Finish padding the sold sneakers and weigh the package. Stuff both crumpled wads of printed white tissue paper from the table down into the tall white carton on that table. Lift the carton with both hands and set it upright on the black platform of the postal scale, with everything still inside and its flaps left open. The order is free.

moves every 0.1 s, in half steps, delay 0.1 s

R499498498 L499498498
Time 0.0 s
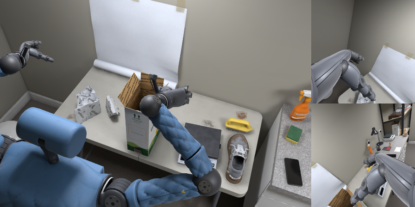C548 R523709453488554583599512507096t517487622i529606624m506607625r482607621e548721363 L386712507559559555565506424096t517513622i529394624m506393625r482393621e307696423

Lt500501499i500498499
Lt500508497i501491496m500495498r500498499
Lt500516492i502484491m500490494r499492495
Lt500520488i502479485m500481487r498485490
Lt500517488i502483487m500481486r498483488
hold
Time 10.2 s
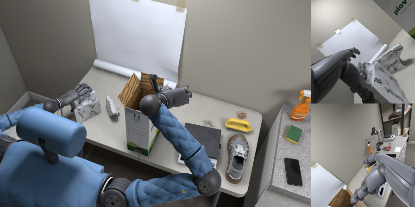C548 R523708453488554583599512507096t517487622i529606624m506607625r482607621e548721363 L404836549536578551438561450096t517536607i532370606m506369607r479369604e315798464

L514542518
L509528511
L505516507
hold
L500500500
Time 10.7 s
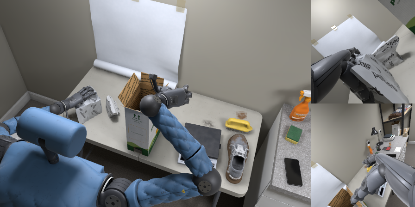C548 R523708453488554583599512507096t517487622i529606624m506607625r482607621e548721363 L407845553536578551438561450096t517536607i532370606m506369607r479369604e321803465

hold
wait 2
Lt500496503i499504504m500505504r501505504
Lt500493508i499510509m500510509r501510509
Lt500488510i499511510m500512510r501512510
Lt500488507i499513509m500512509r501512509
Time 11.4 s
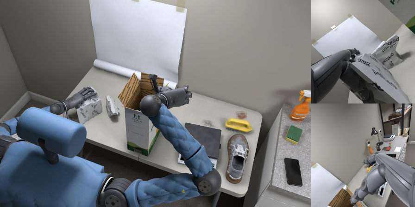C548 R523708453488554583599512507096t517487622i529606624m506607625r482607621e548721363 L407845553536578552438561450096t517528615i531378614m506377615r480378612e321804465

Lt500490505i498514509m500513509r501513508
Lt500492503i498514507m500513507r501513507
Li499512506m500514505r501513504
Lt500497501i499512503m500514502r501512502
Lt500496502i499509502m500511501r501511500
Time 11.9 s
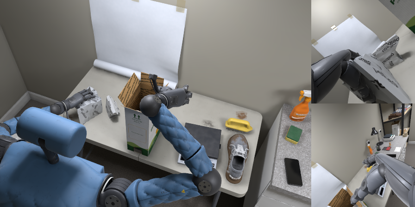C548 R523708453488554583599512507096t517487622i529606624m506607625r482607621e548721363 L407845553536578552438561450096t517516620i528400625m506399625r483399621e321804465

Lt500494503i499509500m500512500r501512500
Lt500490503i499511500m500511500r501512500
Lt500489503i499511500m500511500r501512500
Lt500491501i499511500m500512500r501512500
Lt500490500i499511500m500512500r501512500
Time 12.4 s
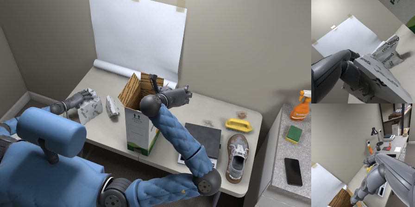C548 R523708453488554583599512507096t517487622i529606624m506607625r482607621e548721363 L407845553536578552438561450073t517504624i527414625m506414625r484416621e321804465

Lt500489500i499511500m500512500r501512500
Lt500489500i499512500m500512500r501512500
Lt500489500i499512500m500513500r501512500
Lt500489500i499513500m500513500r501512500
Lt500489500i499512500m500508500r500505500
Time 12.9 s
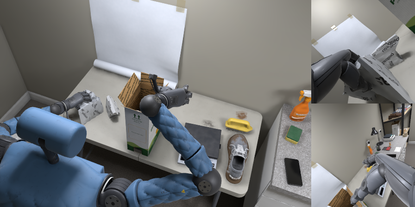C548 R523708453488554583599512507096t517487622i529606624m506607625r482607621e548721363 L407845553536578552438561450035t517487624i525435625m506436625r486437621e321804465

Lt500488500i499507500m500506500r500505500
Lt500488500i500504500
Lt500487499m500503499
Lt500493499i500505499m500503499r500503500
Lt501482495i499514495m500508497r501508500
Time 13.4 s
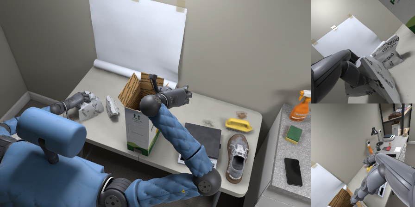C548 R523708453488554583599512507096t517487622i529606624m506607625r482607621e548721363 L407845553536578552438561450014t517471623i525441625m506440625r486440621e321804465

Lt503472489i498521492m500512496r501509500
Lt503472488i498518492m500511496r501508500
Lt503481492i499513495
Lt502487495i499512496m500503500r500504500
Lt502492498i499509498m500502501
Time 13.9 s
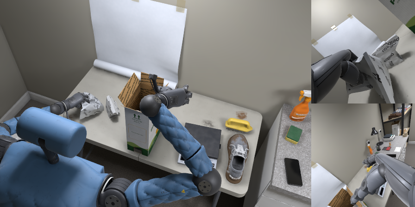C548 R523708453488554583599512507096t517487622i529606624m506607625r482607621e548721363 L407845553536578552438561450000t517462621i524449624m506450622r487450621e321804465

Lt501496499i499507498m500501501
Lt501497500i499506499
Lt501498500i500505499
Lt501499500i500503499
Lt501499500m500501501
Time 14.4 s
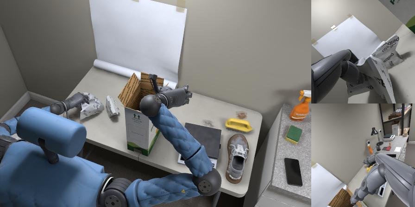C548 R523708453488554583599512507096t517487622i529606624m506607625r482607621e548721363 L407845553536578552438561450000t516466623i524452624m506451623r487452621e321804465

L499492498
L499486498t501498500
L499474498t501498500
L499460498
L503444497e483460518
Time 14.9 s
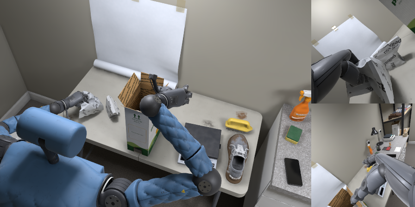C548 R523708453488554583599512507096t517487622i529606624m506607625r482607621e548721363 L407840553536578552439561450000t516468623i523454623m506451624r487452621e319800466

L505430496e481448523
L511420491500498500500e484444524
L518414486497498499500
L527410482496496500500t501498500
L536408477494496502500
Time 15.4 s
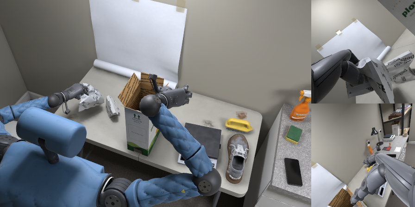C548 R523708453488554583599512507096t517487622i529606624m506607625r482607621e548721363 L411819551535579551440561448000t516468624i523454623m506451624r487452621e315786472

L541406474494496502500
L543404474494496500500
L545406473494496500500t501497499
L545404473496494500500
L545404473496494500500
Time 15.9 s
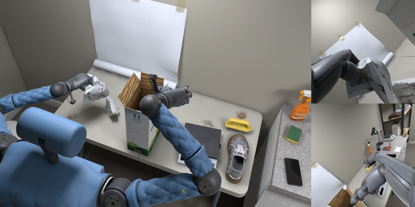C548 R523708453488554583599512507096t517487622i529606624m506607625r482607621e548721363 L423794544532582548442557442000t516469624i523454623m506451624r487452621e320775479

L545404473494494500500e543460532
L545404473494496500500e548454532
L545404473496496500500e553454530
L544404476496494502500
L543404474494494502500
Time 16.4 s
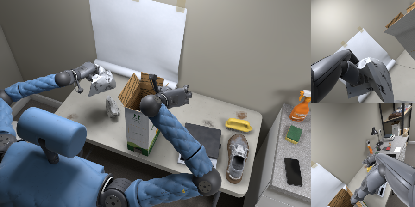C548 R523708453488554583599512507096t517487622i529606624m506607625r482607621e548721363 L435769537528584546444553436000t516469624i523454623m506451624r487452621e333763487

L545406473494494500500
L547408472496494500500
L550414469496496500500e572444512
L557420466496496500500e574444507
L565430463496494500500e582442501
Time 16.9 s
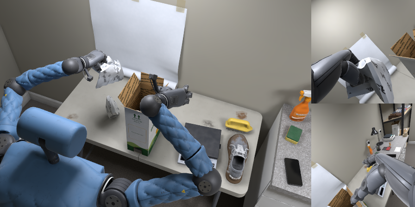C548 R523708453488554583599512507096t517487622i529606624m506607625r482607621e548721363 L449746529526587542447549431000t516469624i523454623m506451624r487452621e352748491

L570438459496494500500e586446495
L575446456494494500500
L577452456496494500500
L580462457496496502500
L582474458496496500500
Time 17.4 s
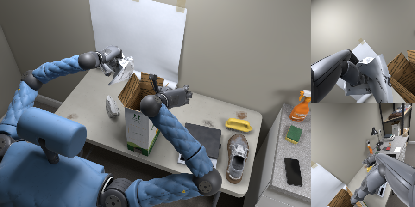C548 R523709453488554583599512507096t517487622i529606624m506607625r482607621e548720363 L472732517522590538451544425000t516469624i523454623m506451624r487452621e376735487

L583488460496494500500
L583500464496494500500
L576508469e571480462
L563510474497498499500e551466462
L542506481e535468469
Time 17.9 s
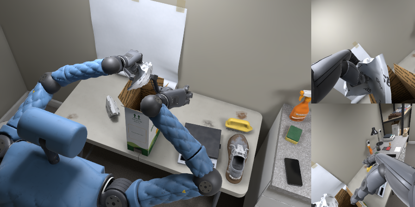C548 R523709453488554583599512507096t517487622i529606624m506607625r482607621e548721363 L492733509520591536454541422000t516469624i523454623m506451624r487452621e397728477

L524502486499498498500e526484479
L512500493e516492487
Le509498494
hold
hold
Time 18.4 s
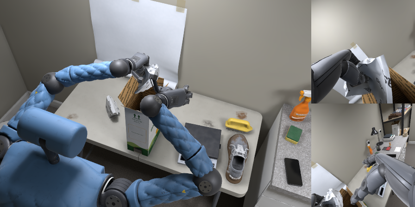C548 R523709453488554583599512507096t517487622i529606624m506607625r482607621e548721363 L496734507521591536455541421000t516469624i523454623m506451624r487452621e400726474

L497498497
hold
hold
L493498499
hold
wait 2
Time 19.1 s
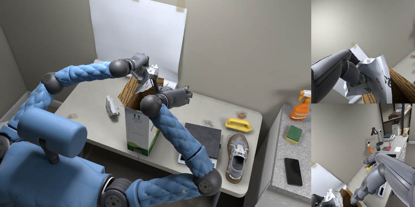C548 R523709453488554583599512507096t517487622i529606624m506607625r482607621e548721363 L496734507521591536455541421000t516469624i523454623m506451624r487452621e399726474

L497506497496500502500
L497514499495502504500e504500498
L499528498491502506500e503494497
L497538499490502506500e499494498
L497550499486502508500e501496497
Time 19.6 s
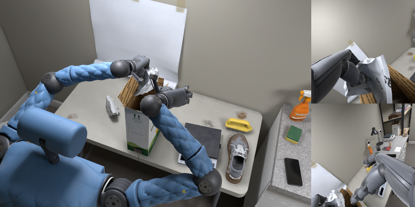C548 R523708453488554583599512507096t517487622i529606624m506607625r482607621e548720363 L496742507517594529451533419000t516469624i523454623m506451624r487452621e399725474

L499556498482504509500e505498496
L499558498483504511500e511514500
L499558498483504511500e514526503
L499558498484502509500
L497556497486502508500
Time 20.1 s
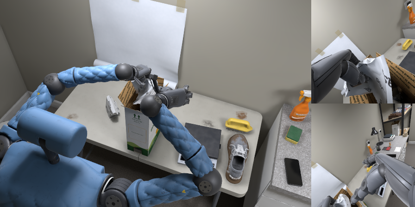C548 R523709453488554583599512507096t517487622i529606624m506607625r482607621e548721363 L497757507509599514447517417000t516469624i523454623m506451624r487452621e401729474

L496552495488502507500
L496550495490502506500
L496548495491502506500
L494548496491502506500
L494546496493502505500
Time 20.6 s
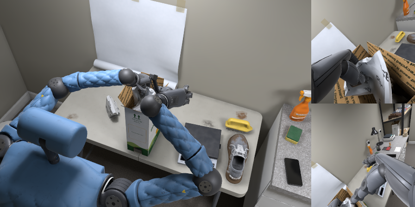C548 R523709453488554583599512507096t517487622i529606624m506607625r482607621e548720363 L496773505502600504445504417000t516469624i523454623m506451624r487452621e403736476

L496544495495502504500e505516502
L497540497496500502500e505516502
L497536497498500501500e500524504
L495538498498500501500e500530506
L496538500e502532506
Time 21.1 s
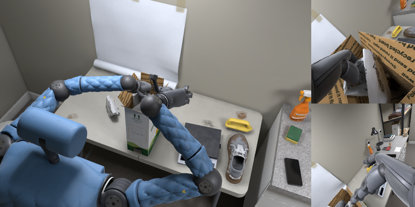C548 R523709453488554583599512507096t517487622i529606624m506607625r482607621e548720363 L496784505500600501444501417000t516469624i523454623m506451624r487452621e403742478

L497536499498500501500t501497500e503528503
L497534497e505522502
L497532497
L496528500
L496520500m500501500
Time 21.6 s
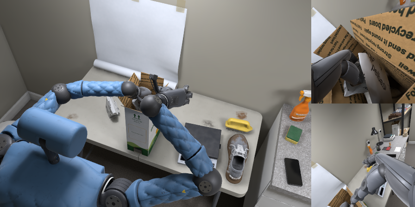C548 R523708453488554583599512507096t517487622i529606624m506607625r482607621e548721363 L496794505500600500444500417000t516468624i523454623m506451624r487452621e403748479

L497512499
hold
Lt501497499
hold
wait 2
L493496494t501497500i500499501m500499501
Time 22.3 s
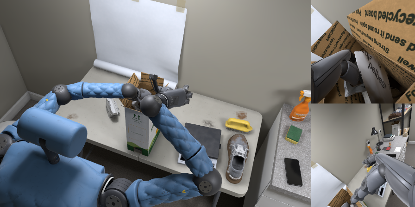C548 R523709453488554583599512507096t517487622i529606624m506607625r482607621e548721363 L496795505500600500444500417000t516468624i523454623m506452624r487452621e403749479

L492492490t501507502i501486504m500487503r499488503
L490490491t500526502i503464505m500470504r497469504
L492492490t500536500i504456502m500454500r496451499
L492492490t500535497i504461497
L492492490t501520497m500474496r498478496
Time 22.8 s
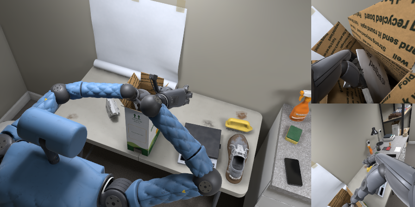C548 R523709453488554583599512507096t517487622i529606624m506607625r482607621e548721363 L494793502500600500444500417079t516504624i528409627m506407626r483404622e401748480

L490490491t500508499m500481495r499492498
L491490493t500501500m500485495
L495486493
L497480497i501494498m500499500r500501500
L497466497t500487503i500501500m500510503r500504500
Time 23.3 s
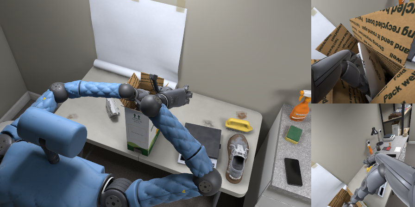C548 R523709453488554583599512507096t517487622i529606624m506607625r482607621e548721363 L493790501500600500444500417092t517507624i528404626m506392622r483401621e400746480

L497452499t501471503i499510502m500516504
L497434499t502458500i499519502m500518502e504466490
L497420497t501473499i499511500r500502500e509458485
L497408499t499526497i501485497m500493500r500496500e511454480
L496404500i502479496m500489500e512452478
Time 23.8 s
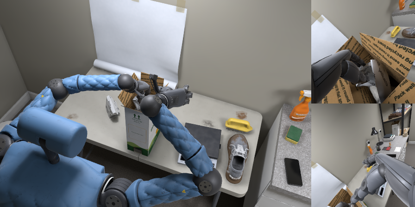C548 R523708453488554583599512507096t517487622i529606624m506607625r482607621e548720363 L493770502500600500444500417062t517486627i527409627m506405625r483402621e401737477

L490406502500502500500e505446476
L485410506502502499500e497446477
L471422518505504496500r500499500
L457438528507506495500
L440460539510508494500
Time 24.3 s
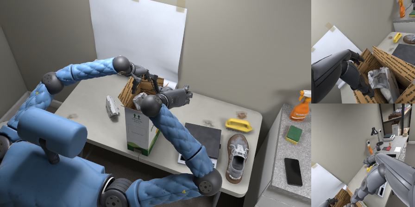C548 R523708453488554583599512507096t517487622i529606624m506607625r482607621e548720363 L488751505502600503441503419091t516507624i528400624m506400625r483399621e397725475

L430478546514510492500
L422494553516512491500
L419508555516514491500
L420522552518514491500
L423534551518514491500
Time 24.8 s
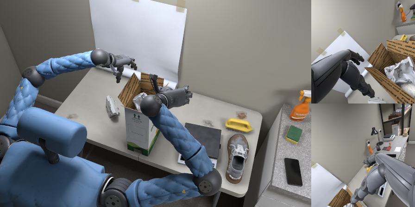C548 R523709453488554583599512507096t517487622i529606624m506607625r482607621e548721363 L467752522512597519433522429091t516507624i529400624m506400625r483399621e371730486

L429546548516514491500
L434556544516514491500
L440566539515514489500
L445572535515514489500
L450578531514512492500
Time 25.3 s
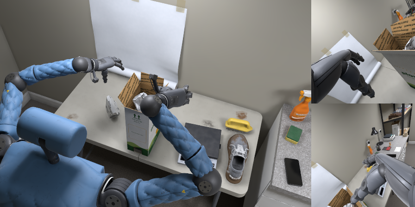C548 R523708453487554583599512507096t517487622i529606624m506607625r482607621e548721363 L451769534524592531427538443091t516507624i529400624m506400625r483399621e347746490

L455584527514510492500e439556493
L460588523514510492500
L463588520512510493500
L468590517512510493500
L472592516512510493500
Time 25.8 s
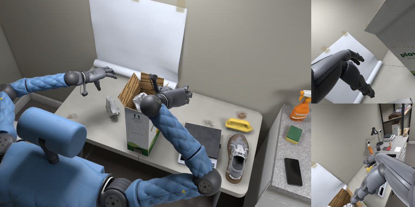C548 R523708453488554583599512507096t517487622i529606624m506607625r482607621e548721363 L442794541534586539425550456091t516507624i529400624m506400625r483399621e334762488

L476594514510508494500
L477594512510508494500
L480594508509508494500
L480588508509508496500
L485576506509506496500
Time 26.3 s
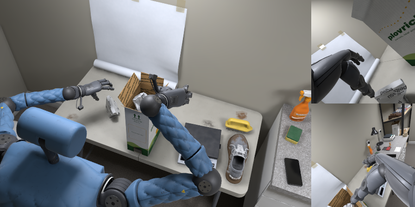C548 R523708453488554583599512507096t517487622i529606624m506607625r482607621e548721363 L436819544541580544425557467091t516507624i529400624m506400625r483399621e329780483

L489562505507504495500
L492542501
L494524500502502499500
hold
L497500499
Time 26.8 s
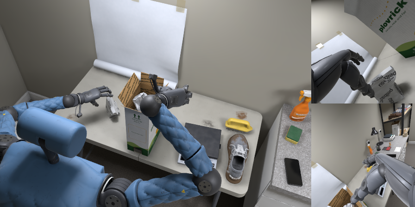C548 R523708453488554583599512507096t517487622i529606624m506607625r482607621e548721363 L435828545543578545425559470091t516507624i529400624m506400625r483399621e330789479

hold
hold
L499498498
hold
L502496499
hold
L502496499
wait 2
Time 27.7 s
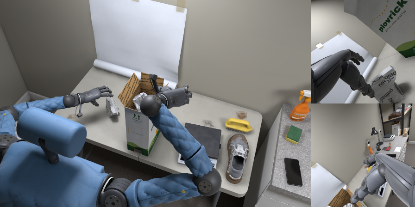C548 R523708453488554583599512507096t517487622i529606624m506607625r482607621e548721363 L435828545543578545425559470091t516507624i529400624m506400625r483399621e330789480

L500506500t500502499i500498500m500497500r500497500
L503514501502500499500t501508497i501493498m500492499r499492499
L507528506t501513495i501488495m500487496r499487496
L511540511t500513494i501488494m500488495r499488495
L514550514t500508496m500492496
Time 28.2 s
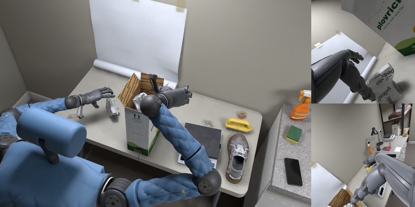C548 R523708453488554583599512507096t517487622i529606624m506607625r482607621e548721363 L438836547544578545425559470096t517520618i530387619m506386621r481386617e334793479

L514554514
L514556514
L515554515502498499500
L512552514
L512546513
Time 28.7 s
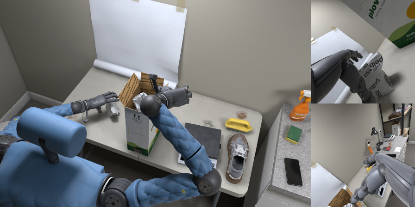C548 R523708453488554583599512507096t517487622i529606624m506607625r482607621e548721363 L442851552544578546426560470096t517522617i530385618m506384620r481384616e346802477

L507532508
L503518503
L500506500
hold
hold
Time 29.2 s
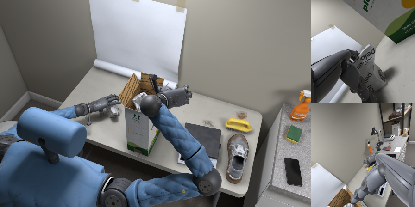C548 R523708453488554583599512507096t517487622i529606624m506607625r482607621e548721363 L443855553544577546426560470096t517522617i530385618m506384620r481384616e351804477

hold
hold
L497496499
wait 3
Lt500496502i499506503m500506503r501507504
Lt500490505i499511506m500511505r501512505
Lt500490505i499511506m500512504r501513504
Lt500494503i499511504m500511502r501512502
Li499511502m500510501r501511500
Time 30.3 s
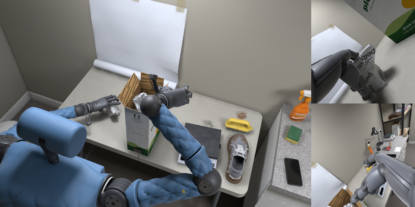C548 R523708453488554583599512507096t517487622i529606624m506607625r482607621e548721363 L443855553544577546426560470096t517513622i529397624m506397624r482398621e351804477

Lt500494502i499510501m500513501r501512500
Lt500490501i499511499m500513500r501512500
Lt500490501i499510499m500512500r501512500
Lt500489500i499510500m500512500r501512500
Lt500489500i499511500m500512500r501512500
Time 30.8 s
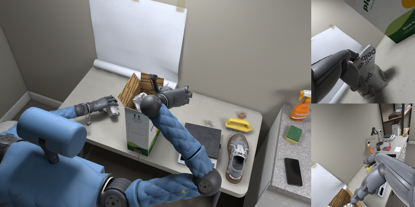C548 R523708453488554583599512507096t517487622i529606624m506607625r482607621e548721363 L443855553544577546426560470072t517502624i527413624m506414625r484415621e351804477

Lt500488500i499512500m500512500r501512500
Lt500488500i499512500m500512500r501512500
Lt500489500i499512500m500512500r501512500
Lt500489500i499512500m500513500r501512500
Lt500489500i499512500m500506500r500505500
